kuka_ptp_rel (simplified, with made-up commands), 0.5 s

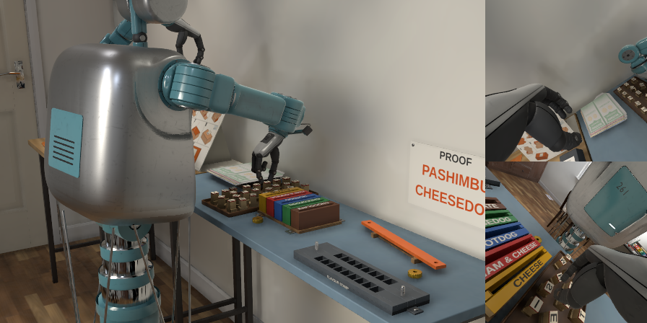R joints 80 3 -82 52 101 -106 -125, 465 -46 86, -1 1 -100, -100 8 1, 8, tips 15 30 124, 16 63 125, 6 44 74. L joints 108 58 -49 127 87 -111 63, 412 250 429, 0 0 -100, -100 0 0, 39, tips 15 -20 124, 24 -74 125, 6 -74 125. Torso joints 258. Base. Camera -729 -1403 589, 61 75 -24, 77 -64 -3

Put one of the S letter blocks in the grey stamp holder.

R: PTP_REL {A1 -1.06, A2 -2.33, A3 -1.07, A4 -4.17, A5 -1.85, A6 0.08, A7 -4.82}
R: GRIP(11.4)
L: GRIP(39.4)
L: SET_thumb({thumb_x -0.1, thumb_y 1.0, thumb_z -0.3})
